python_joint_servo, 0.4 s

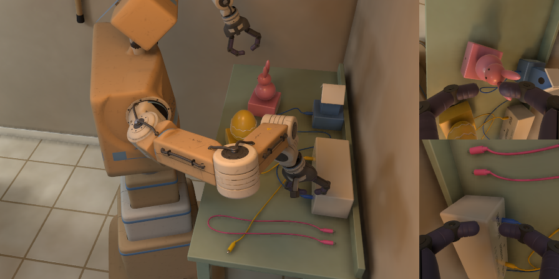R joints 121 56 -121 116 -64 -11 -5, 463 -364 117, 45 -1 -89, -78 48 -40, 22, tips 0 -19 130, 0 19 130. L joints 140 37 -111 123 -70 12 -12, 420 227 241, 42 -7 -91, 90 -12 42, 23, tips 0 20 130, 0 -20 130. Torso joints 441. Base. Camera 55 -1064 1056, 12 72 -68, 98 -18 -2
right.servo_j([2.118, 0.976, -2.105, 2.016, -1.115, -0.196, -0.079])
right.gripper.move(0.022)
right.move_thumb(0.000, -0.019, 0.130)
right.move_index(0.000, 0.019, 0.130)
left.servo_j([2.439, 0.638, -1.943, 2.140, -1.224, 0.205, -0.205])
left.gripper.move(0.023)
left.move_thumb(0.000, 0.020, 0.130)
left.move_index(0.000, -0.020, 0.130)
torso.move(0.441)
base.move(0.000, 0.000, 0.000)

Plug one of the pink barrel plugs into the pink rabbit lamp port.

right.servo_j([2.065, 0.991, -2.112, 1.771, -1.116, -0.044, 0.257])
right.move_thumb(0.000, -0.020, 0.130)
left.servo_j([2.440, 0.637, -1.943, 2.138, -1.225, 0.206, -0.205])
left.move_thumb(0.000, 0.020, 0.129)
